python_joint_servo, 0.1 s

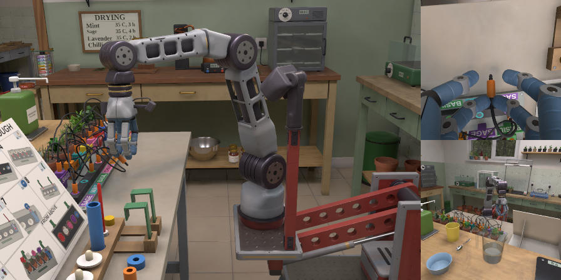R joints -37 11 82 4 84 -50, 699 324 931, 0 8 -100, 6 99 8, 29, tips 18 -23 147, 18 23 146, -18 9 144, -18 -9 144. Torso joints 77. Base. Camera 437 1382 1295, 3 -95 -30, -100 -2 -2
arm.servo_j([-0.649, 0.199, 1.433, 0.066, 1.459, -0.871])
arm.gripper.move(0.029)
arm.move_thumb(0.018, -0.023, 0.147)
arm.move_index(0.018, 0.023, 0.146)
arm.move_middle(-0.018, 0.009, 0.144)
arm.move_ring(-0.018, -0.009, 0.144)
torso.move(0.077)
base.move(0.000, 0.000, 0.000)

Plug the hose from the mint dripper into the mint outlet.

arm.servo_j([-0.660, 0.120, 1.572, -0.133, 1.178, -0.886])
arm.move_thumb(0.018, -0.023, 0.146)
arm.move_middle(-0.020, -0.001, 0.139)
arm.move_ring(-0.019, 0.002, 0.139)
